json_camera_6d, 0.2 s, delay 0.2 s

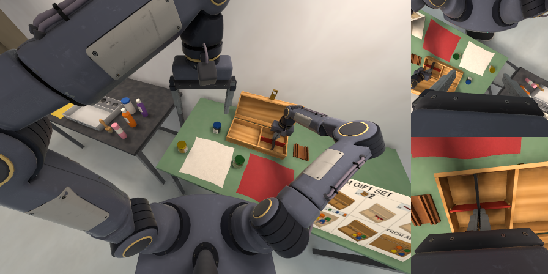R 440 4 867, 0 57 82, -92 -32 22, 4. L -6 -75 356, 0 57 82, -100 0 0, 110. Base. Head 0 55. Camera 789, 0 -57 -82
{"right": {"position": [0.440, 0.004, 0.867], "rotation": [-0.386, 0.757, -0.528, -0.923, -0.316, 0.221], "gripper": 0.004}, "left": {"position": [-0.006, -0.075, 0.356], "rotation": [0.002, 0.820, -0.572, -1.000, 0.002, -0.001], "gripper": 0.110}, "base": [0.000, 0.000, 0.000], "head": [-0.002, 0.961]}

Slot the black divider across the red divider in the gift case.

{"right": {"position": [0.439, 0.016, 0.884], "rotation": [-0.386, 0.758, -0.527, -0.923, -0.316, 0.221], "gripper": 0.000}, "left": {"position": [-0.006, -0.075, 0.355], "rotation": [0.002, 0.821, -0.571, -1.000, 0.003, 0.000], "gripper": 0.110}, "base": [0.000, 0.000, 0.000], "head": [-0.002, 0.961]}
